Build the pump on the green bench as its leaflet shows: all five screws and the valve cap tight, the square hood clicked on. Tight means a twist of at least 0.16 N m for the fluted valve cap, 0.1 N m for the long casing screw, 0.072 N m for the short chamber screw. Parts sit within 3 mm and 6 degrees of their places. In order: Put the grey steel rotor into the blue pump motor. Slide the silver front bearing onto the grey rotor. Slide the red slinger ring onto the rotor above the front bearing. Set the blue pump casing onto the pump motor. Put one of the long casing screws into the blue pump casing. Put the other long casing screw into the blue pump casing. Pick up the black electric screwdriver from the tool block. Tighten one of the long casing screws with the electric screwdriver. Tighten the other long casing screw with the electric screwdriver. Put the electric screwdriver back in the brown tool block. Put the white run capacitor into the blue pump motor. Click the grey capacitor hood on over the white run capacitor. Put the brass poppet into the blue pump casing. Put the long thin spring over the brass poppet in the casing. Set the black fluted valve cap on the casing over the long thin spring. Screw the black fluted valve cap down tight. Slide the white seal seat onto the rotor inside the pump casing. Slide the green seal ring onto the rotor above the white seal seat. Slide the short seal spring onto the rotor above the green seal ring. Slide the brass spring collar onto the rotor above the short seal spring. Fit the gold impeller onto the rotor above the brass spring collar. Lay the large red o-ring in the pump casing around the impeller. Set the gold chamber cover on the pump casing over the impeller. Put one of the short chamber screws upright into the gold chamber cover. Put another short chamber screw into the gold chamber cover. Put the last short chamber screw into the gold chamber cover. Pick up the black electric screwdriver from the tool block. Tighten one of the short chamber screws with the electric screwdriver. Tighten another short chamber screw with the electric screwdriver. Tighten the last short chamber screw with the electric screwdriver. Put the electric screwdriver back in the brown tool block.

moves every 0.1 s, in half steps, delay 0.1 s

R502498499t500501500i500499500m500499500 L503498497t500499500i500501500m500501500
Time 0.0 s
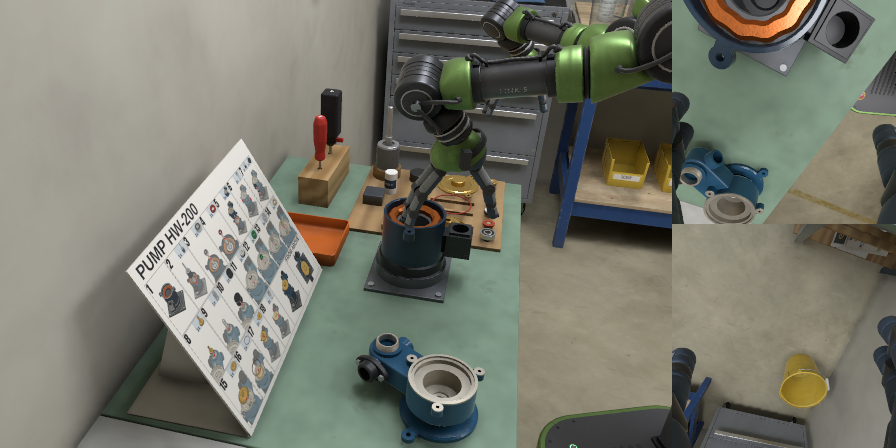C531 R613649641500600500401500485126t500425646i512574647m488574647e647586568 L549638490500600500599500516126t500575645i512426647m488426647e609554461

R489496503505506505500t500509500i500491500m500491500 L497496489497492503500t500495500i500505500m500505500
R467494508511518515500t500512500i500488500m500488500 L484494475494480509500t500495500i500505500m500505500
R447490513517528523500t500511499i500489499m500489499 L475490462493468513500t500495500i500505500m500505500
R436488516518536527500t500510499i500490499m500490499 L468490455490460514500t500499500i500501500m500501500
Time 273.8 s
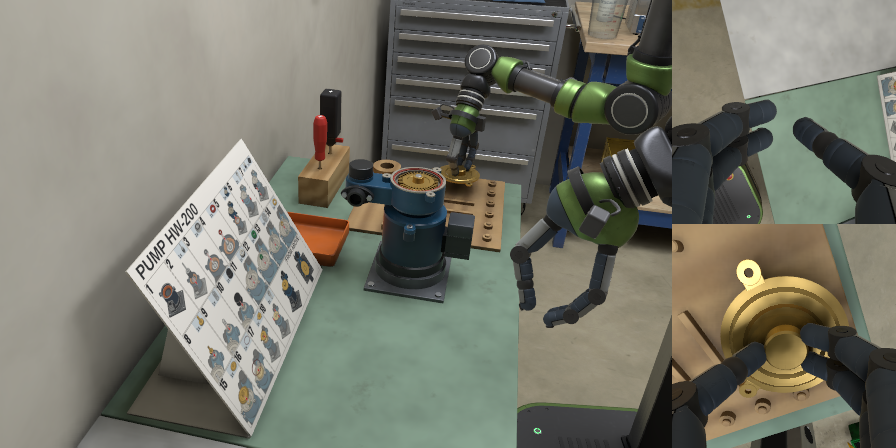C531 R572666596500600500556500583023t500479645i512520646m488519646e649613555 L557610392464591477416480551013t500515645i512486647m488485647e641613445

R462418407
R458420398
R457420396
R457420396
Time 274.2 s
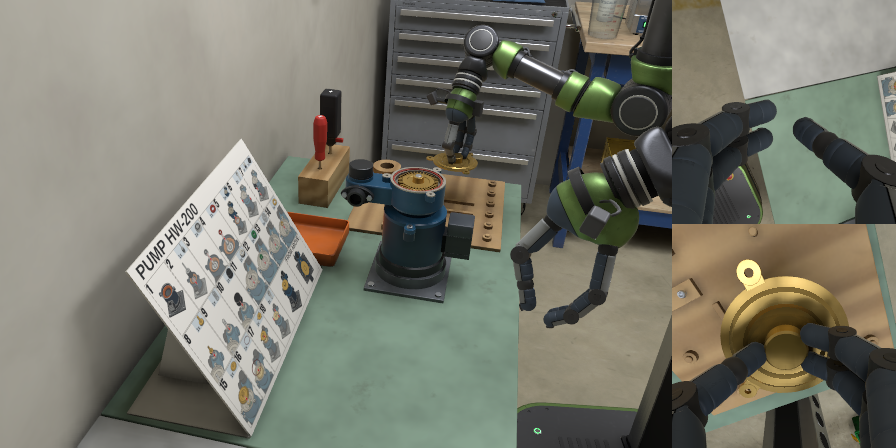C531 R565650578501600501556499583023t500479645i512520646m488519646e650613555 L557610392465591477416480551013t500515645i512486647m488485647e641613445

R457420396
R457420394
R457420394
R457420394
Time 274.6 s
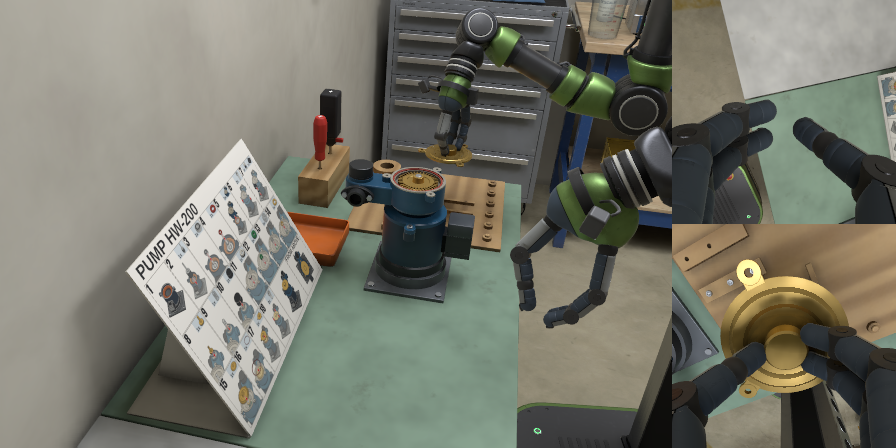C531 R557637560500600501556499583023t500479645i512520646m488519646e645613556 L557610392465591477416480551013t500515645i512486647m488485647e641613445

R457424394
R456430391
R455442387
R452456382
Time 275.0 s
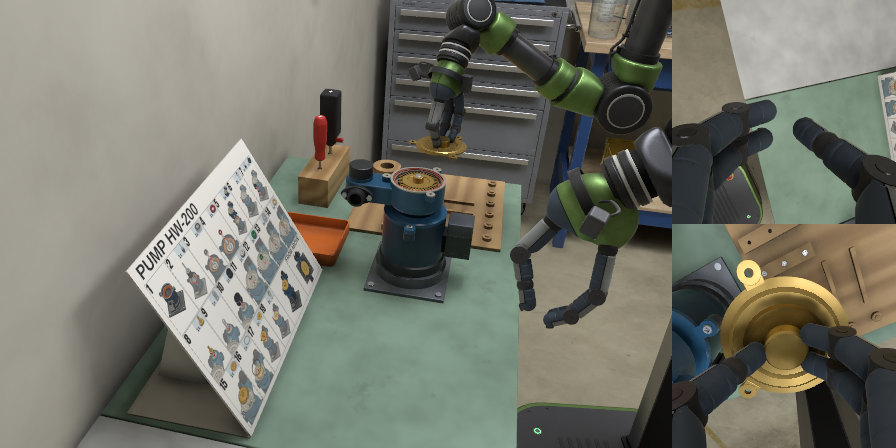C531 R550627544500600501556499583023t500479645i512520646m488519646e634612555 L557610392465591477416480551013t500515645i512486647m488485647e641613445

R451468380
R449474379
R455486389
R464500408
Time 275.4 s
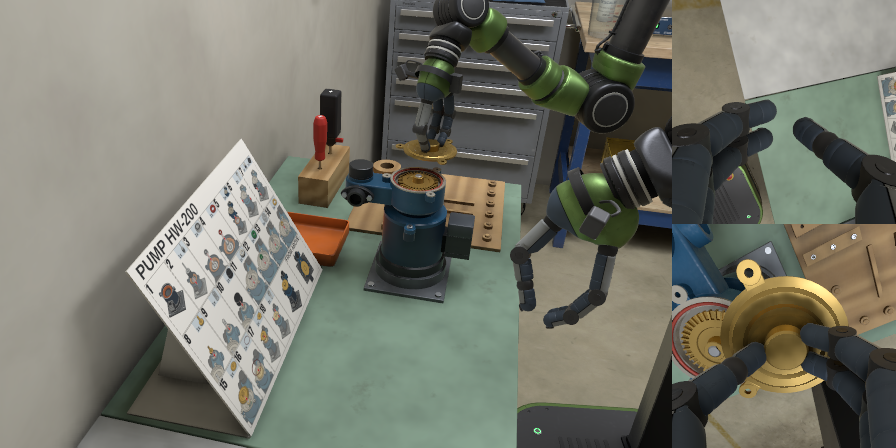C531 R540621521501600501556499583023t500479645i512520646m488519646e623609550 L557610392465591477416480551013t500515645i512486647m488485647e641613445

R477512436
R488518466
R495516486
R501510498
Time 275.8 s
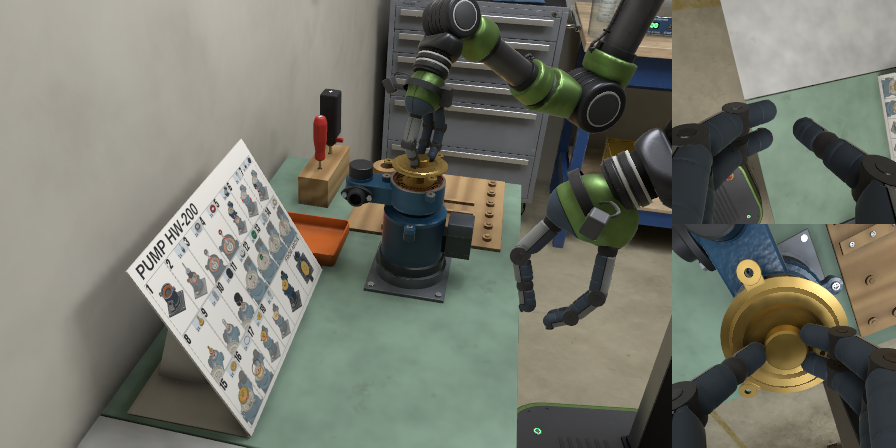C531 R537624513501600500556499583023t500479645i512520646m488519646e620608547 L557610392465591477416480551013t500515645i512486647m488485647e641613445

hold
hold
hold
hold
R504498501502500501500
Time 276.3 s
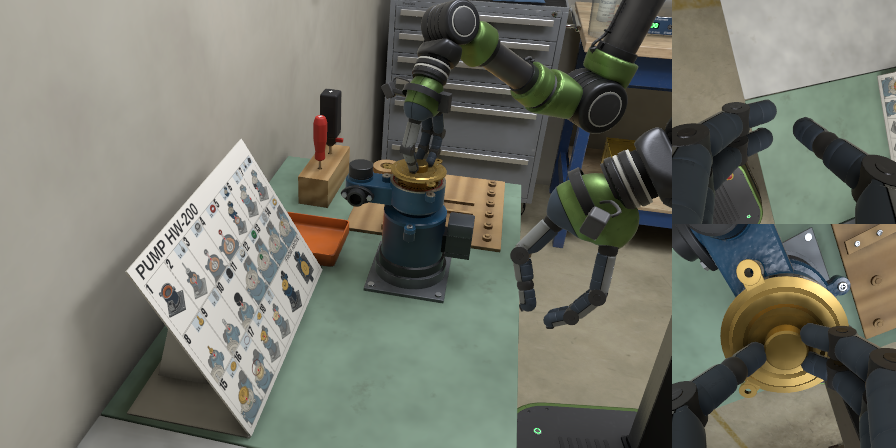C531 R537625513500600500556500583023t500479645i512520646m488519646e621609548 L557610392465591477416480551013t500515645i512486647m488485647e641613445

R504500499504498499500
R504504499
R502508501504498499500
R501512502
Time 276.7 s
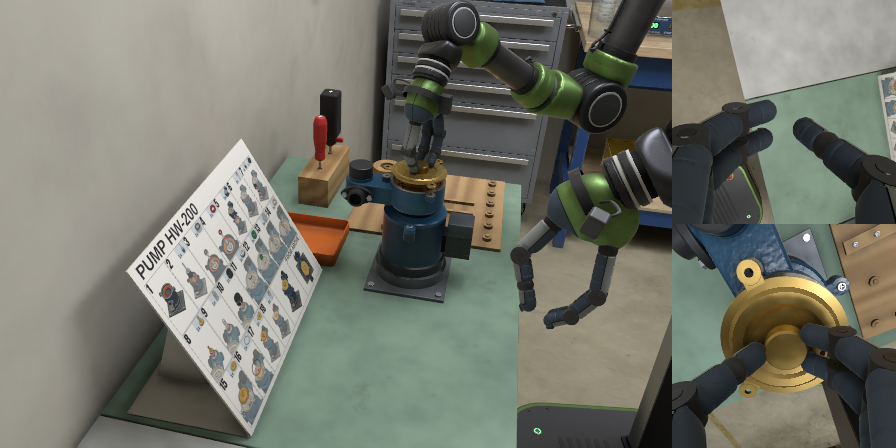C531 R537626513501600502555498583023t500479645i512520646m488519646e621609547 L557610392464591477416480551013t500515645i512486647m488485647e641613445

R501512502
R502512501
R502512501t500507498i500493498m500493498
Rt500502500i500498500m500498500
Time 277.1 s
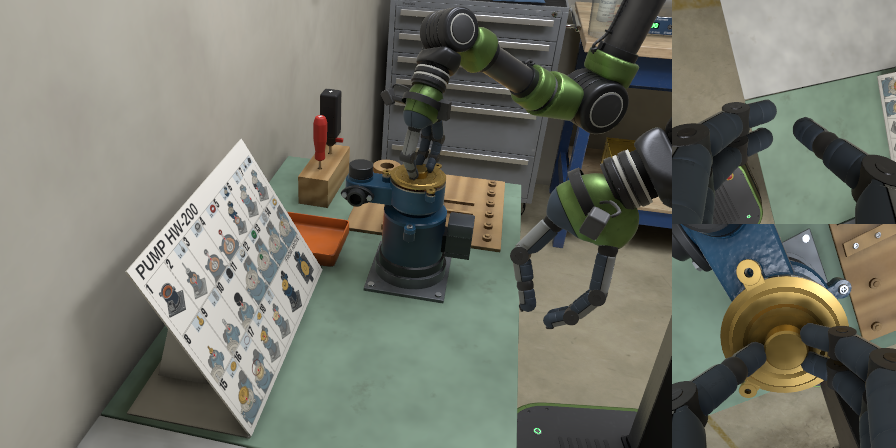C531 R537629513501600503555497584023t500479645i512520646m488519646e622609547 L557610392464591477416480551013t500515645i512486647m488485647e641613445

Rt500499500i500501500m500501500
Rt500498500i500502500m500502500
Rt500497500i500503500m500503500
Rt500497500i500503500m500503500
hold
Ri500502500m500503500
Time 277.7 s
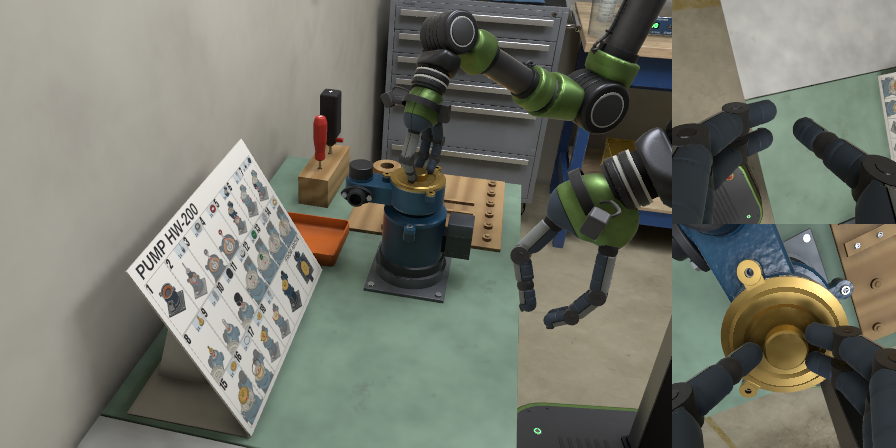C531 R537629513501600503555497584033t500475645i512525647m488524647e622609547 L557610392464591477416480551013t500515645i512486647m488485647e641613445

hold
hold
hold
Rt500499500
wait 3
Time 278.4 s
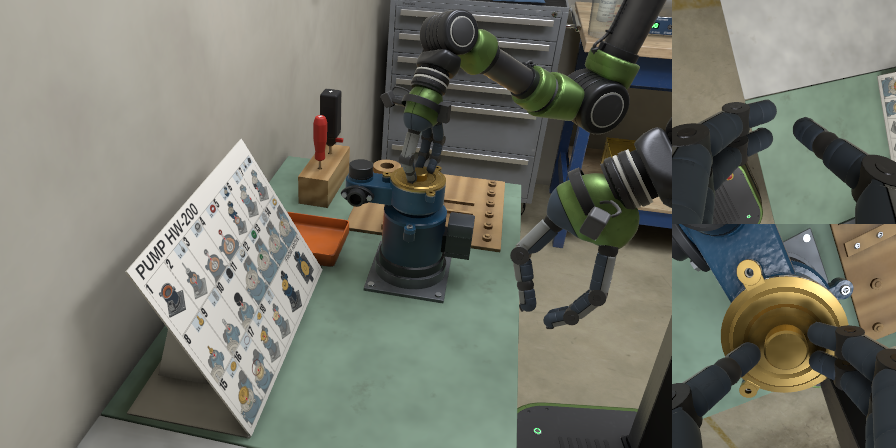C531 R537629513501600503555497584035t500474645i512525647m488526647e622609547 L557610392464591477416480551013t500515645i512486647m488485647e641613445

hold
R504490501t500498501i500502500m500501500
R504480501t500497501i500503500m500503500
R503458503500502500500t500497500
R502444507500504500500t500505500i500495500m500494500
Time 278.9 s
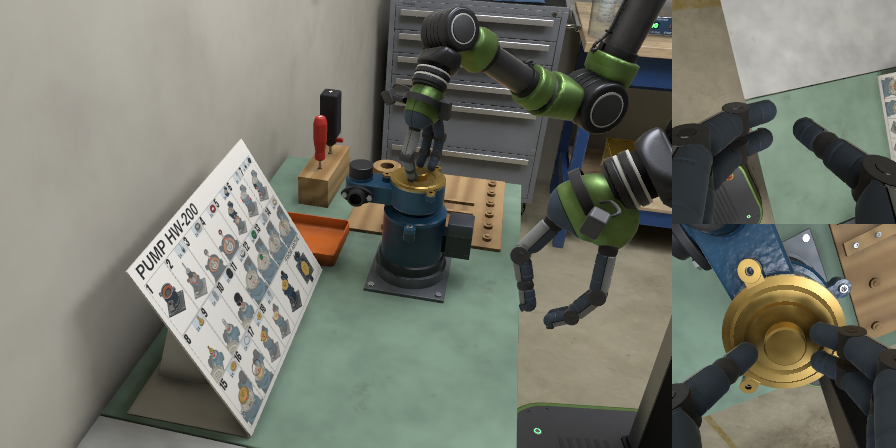C531 R537625513501600503555497583040t500471646i512528647m488528647e621609547 L557610392464591477416480551013t500515645i512486647m488485647e641613445

R504446524502510501500t500513500i500487500m500487500
R509462546506518502500i500487500m500487500
R513492576512528501500t500503499i500497499m500497499
R516518597515536500500t500507498i500494498m500493498
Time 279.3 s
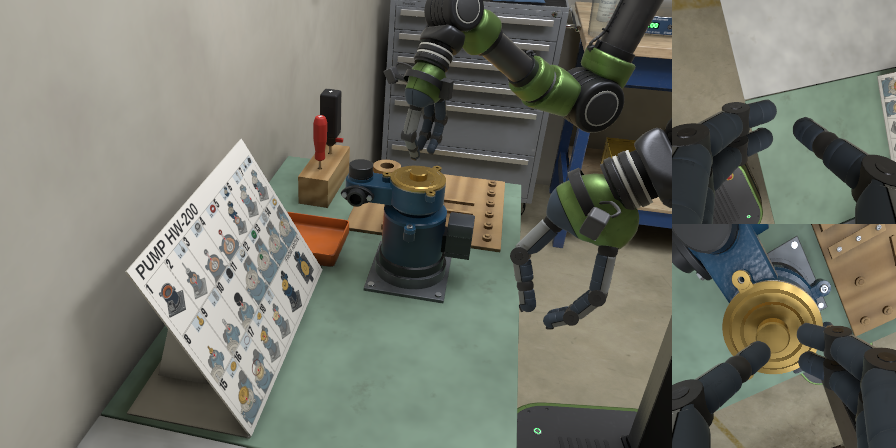C531 R538620521501600507564494576018t500482645i512517646m488517647e620608548 L557610392464591477416480551013t500515645i512486647m488485647e641613445

R517538610516542500500t500503499i500497499m500497499
R516550612516542500500t500508498i500493499m500493499
R516568603516540500500t500510496i500492497m500492497
R515586595517536498500t500510496i500492497m500492497
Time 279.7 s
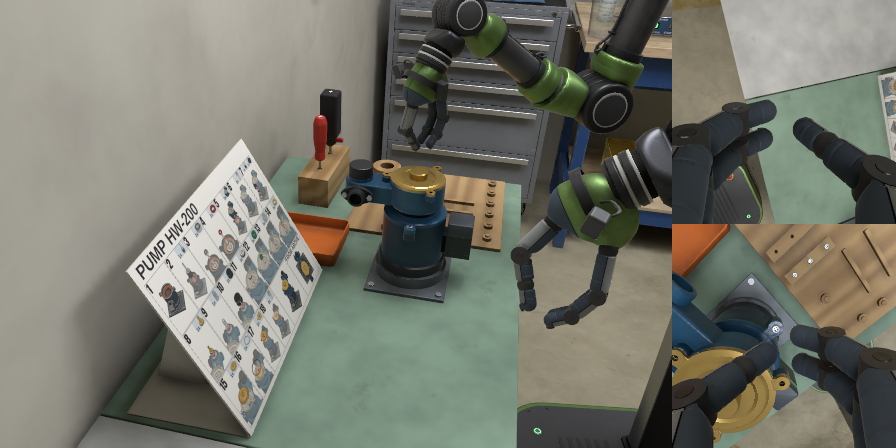C531 R540627537503599514579489560003t500490643i512510645m488510645e628611552 L557610392464591477416480551013t500515645i512486647m488485647e641613445

R515604586515532498500t500495503i500503502m500504502
R512612580513530497500t500492504
R513620576513530497500
R512620573513528497500t500497501
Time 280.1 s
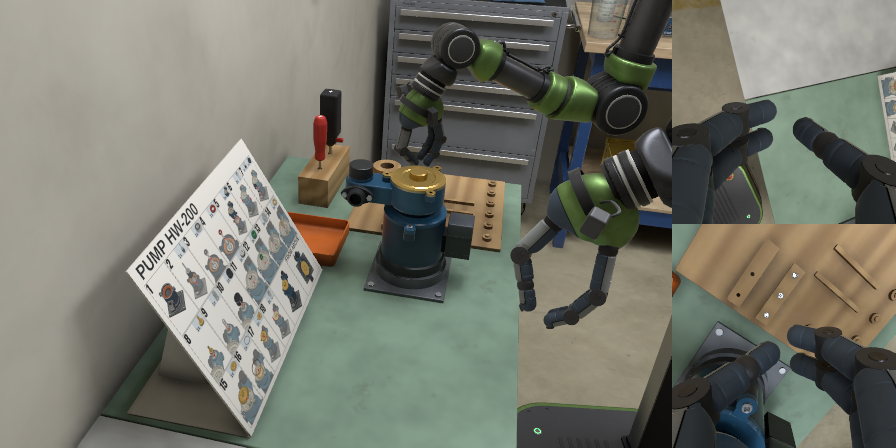C531 R542646552509597521589483543009t500487645i512512647m488513647e636612554 L557610392464591477416480551013t500515645i512486647m488485647e641613445

R512620573511528499500m500501500
R510614571511526499500
R510596558509522498500
R507572543507516498500
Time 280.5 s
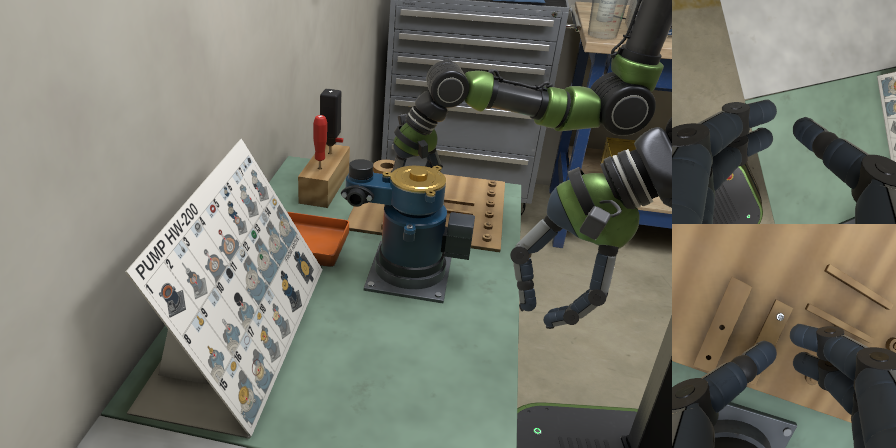C531 R544665564515596525594479527011t500486645i512513647m488514647e639613555 L557610392464591477416480551013t500515645i512486647m488485647e641613445

R506542526504510499500
R503520511
hold
R502500501
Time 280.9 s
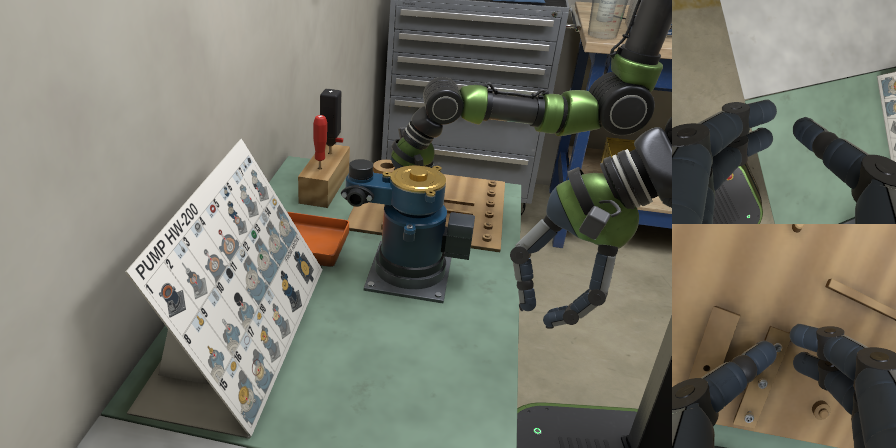C531 R545671567516595526595478523011t500486645i512513647m488514647e639613555 L557610392464591477416480551013t500515645i512486647m488485647e641613445

hold
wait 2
R502508501
R500518500
R500528500
